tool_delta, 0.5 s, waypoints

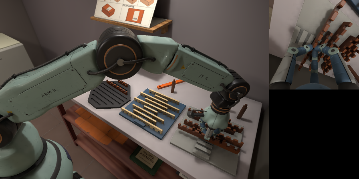R 278 544 376, -1 100 1, 56 0 83, 3, tips 0 -12 146, 7 5 144, -5 5 145. Camera 1455, -2 63 78, 100 3 0

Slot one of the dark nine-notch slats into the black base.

R603513476500500503497t500509495i494495496m506491495
